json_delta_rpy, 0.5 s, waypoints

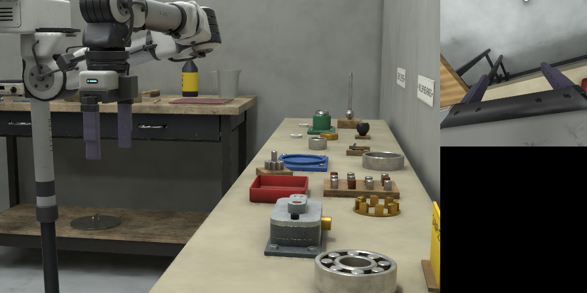R 549 -378 1009, 0 0 -100, 0 100 0, 110. Base. Camera 979 -1316 1167, -25 96 -16, 97 25 0

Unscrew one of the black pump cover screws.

{"base": {"forward": 23.1, "left": 5.7, "turn_left": 0.7}}
